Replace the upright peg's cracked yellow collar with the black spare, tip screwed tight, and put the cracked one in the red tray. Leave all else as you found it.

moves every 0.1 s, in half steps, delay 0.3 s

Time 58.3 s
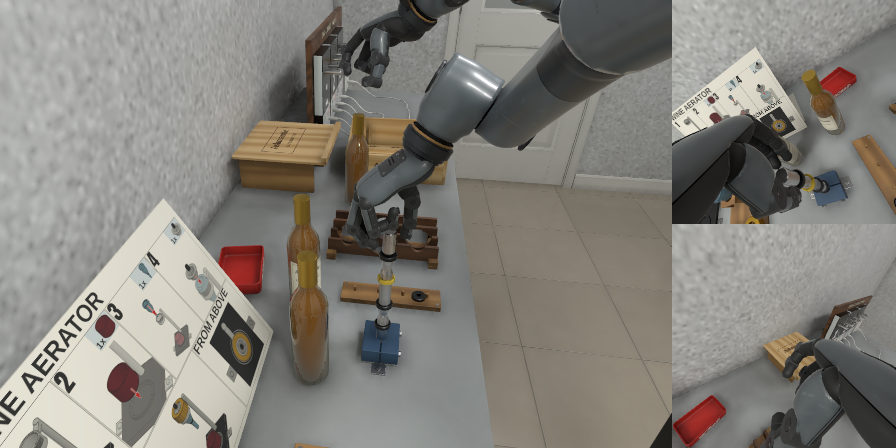C533 R508560453462591485462500593028t517516608i527577609m506544575r487540567e607531490 L519596391518598499598482499034t516478624i526428625m506428624r487460565e554500314

L500500500502584499500e505486492
L498500501502576499500
L501500502500574500500e497508499
L503500501500572500500
L502500499500572500500
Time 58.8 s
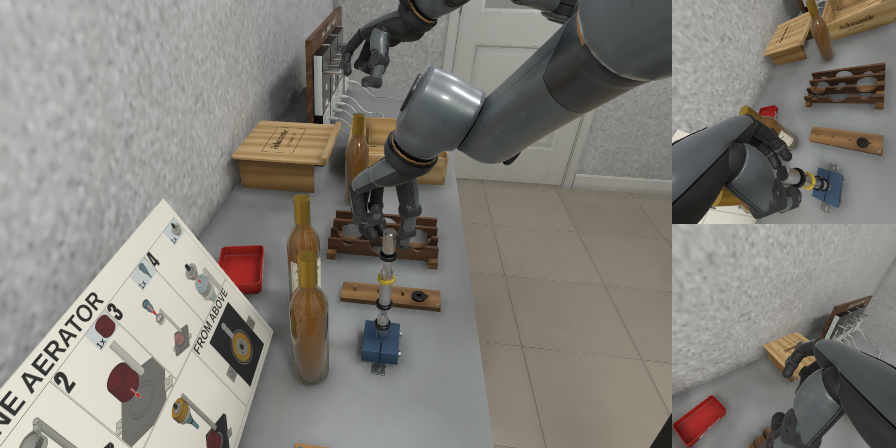C533 R508561453462591485462500593028t517516608i527577609m506544575r487540567e607531490 L520597390510598485559482421034t516478624i526428625m506428624r487460567e555498305

L501500496499576498500
L501500496499586498500e487568500
L504500499498594501500
L504500501498602501500
L504502499500608500500e495548555
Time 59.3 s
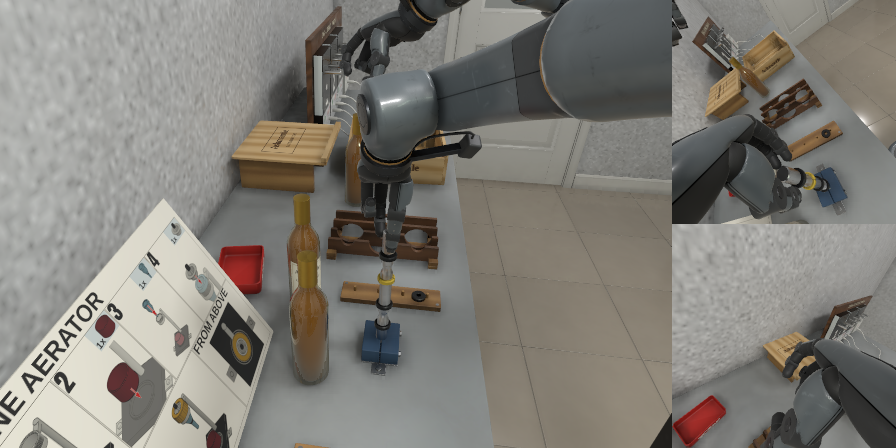C533 R508561453462591485462500593028t517516608i527577609m506544575r487540567e607531490 L520596390499598482493482402034t516478624i526428625m506428624r487460567e553509301

L501500497500610500500
L499500496498608501500
L499500496498608501500e509512578
L499500498498610501500
L499500498499610503500
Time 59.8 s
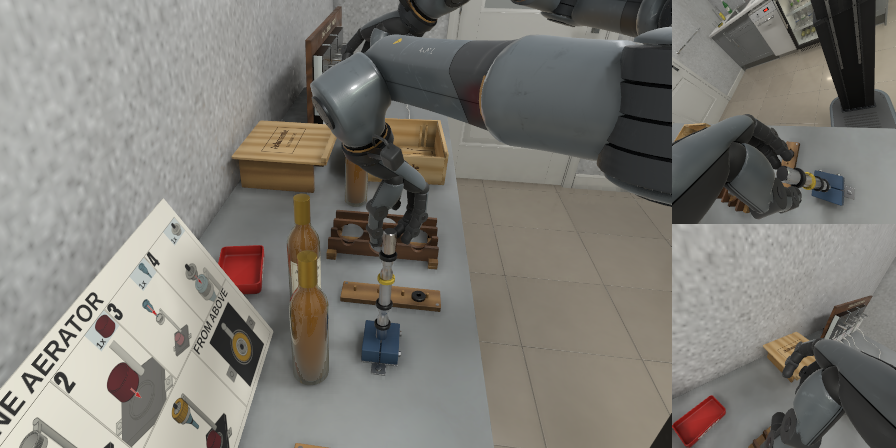C533 R508561453462591485462500593028t517516608i527577609m506544575r487540567e607531490 L520596390485599492414483452034t516478624i526428625m506428624r487460567e551523312

L497500499499606503500e513494546
L495498498497598503500
L497498497497582503500
L497498499499562503500
L497498499500540500500
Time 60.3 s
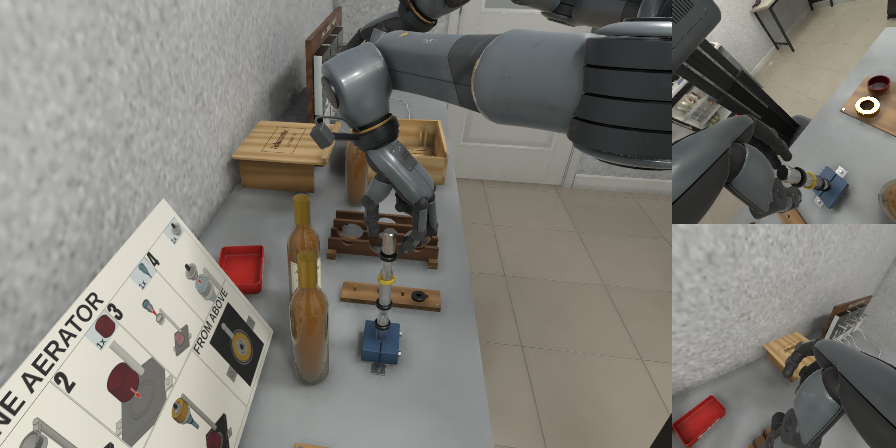C533 R508561453462591485462500593028t517516608i527577609m506544575r487540567e607530490 L520596390485598510414483548034t516478624i526428625m506428624r487460567e554526329

L499500498500518500500
hold
hold
Lt500498500i500503500m500501500
L500500500500496500500t500495500i499507500m500505500
